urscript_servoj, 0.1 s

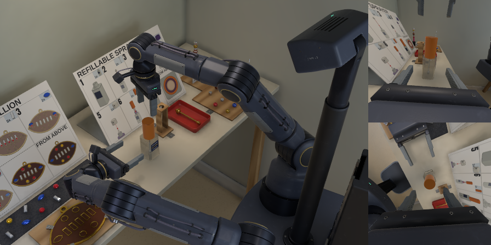R joints -49 51 -66 61 25 90 114, 547 -115 232, 0 0 -100, 88 -48 0, 70. L joints 8 67 13 62 49 79 58, 568 -24 94, -22 -97 -14, -98 22 0, 85. Torso joints 497. Base. Camera -91 856 1214, 34 -66 -67, -89 -46 0
servoj([-0.8490, 0.8879, -1.1495, 1.0635, 0.4342, 1.5715, 1.9893]) # right
rq_move(93) # right
servoj([0.1329, 1.1749, 0.2286, 1.0838, 0.8470, 1.3730, 1.0107]) # left
rq_move(58) # left
set_torso([0.497])
set_base([0.000, 0.000, 0.0000])

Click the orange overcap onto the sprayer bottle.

halt
